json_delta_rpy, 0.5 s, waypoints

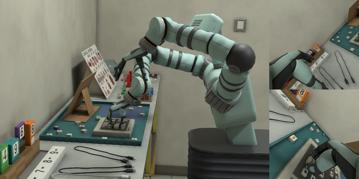R 523 60 53, 1 0 -100, 100 -4 1, 19, tips 13 23 105, 18 54 106, 3 55 105. L 439 350 316, 0 0 -100, -100 0 0, 81, tips 13 10 103, 18 -89 104, 3 -90 105. Base. Camera 303 1880 616, 8 -97 -22, -100 -9 3

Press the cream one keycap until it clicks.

{"right": {"position": {"x": 7.9, "y": -0.6, "z": 13.2}, "rotation": {"roll": -0.1, "pitch": -3.8, "yaw": 0.1}, "grip": 0.34, "thumb": {"thumb_x": -0.1, "thumb_y": -4.3, "thumb_z": 0.0}, "index": {"index_x": 0.0, "index_y": 4.6, "index_z": 0.0}, "middle": {"middle_x": 0.0, "middle_y": 4.4, "middle_z": 0.0}}, "left": {"position": {"x": -0.1, "y": 0.0, "z": 0.1}}, "base": {"forward": 0.0, "left": 0.1, "turn_left": 0.0}}
